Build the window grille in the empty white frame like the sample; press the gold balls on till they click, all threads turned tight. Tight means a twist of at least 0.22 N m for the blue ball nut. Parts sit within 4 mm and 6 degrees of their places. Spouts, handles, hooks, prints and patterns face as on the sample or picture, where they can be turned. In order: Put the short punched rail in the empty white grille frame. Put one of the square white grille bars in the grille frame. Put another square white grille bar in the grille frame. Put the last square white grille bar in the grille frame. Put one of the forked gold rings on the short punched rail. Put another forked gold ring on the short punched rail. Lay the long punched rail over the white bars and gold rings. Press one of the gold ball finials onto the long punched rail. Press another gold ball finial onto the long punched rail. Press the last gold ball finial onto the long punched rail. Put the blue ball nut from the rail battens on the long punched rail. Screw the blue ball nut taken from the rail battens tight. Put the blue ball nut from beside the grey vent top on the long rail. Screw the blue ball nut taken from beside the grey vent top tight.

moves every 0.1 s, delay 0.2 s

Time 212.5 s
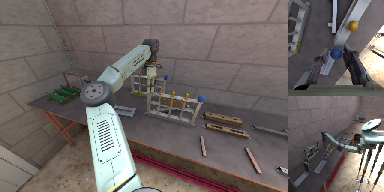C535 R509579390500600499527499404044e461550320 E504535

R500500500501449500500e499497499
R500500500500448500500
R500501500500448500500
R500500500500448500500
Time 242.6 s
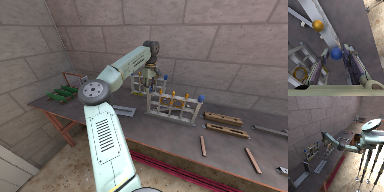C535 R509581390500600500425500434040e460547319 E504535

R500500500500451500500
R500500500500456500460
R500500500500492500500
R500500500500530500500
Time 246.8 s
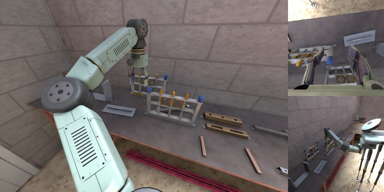C535 R493560374500600500409500543071e449540306 E504535

hold
hold
hold
hold
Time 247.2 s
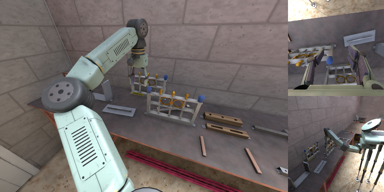C535 R493560374500600500409500543071e449540307 E504535

hold
hold
hold
hold
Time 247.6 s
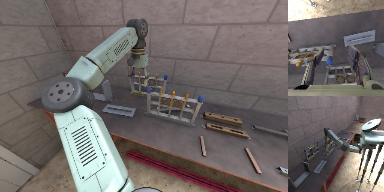C535 R493560374500600500409500543071e449540307 E504535

done
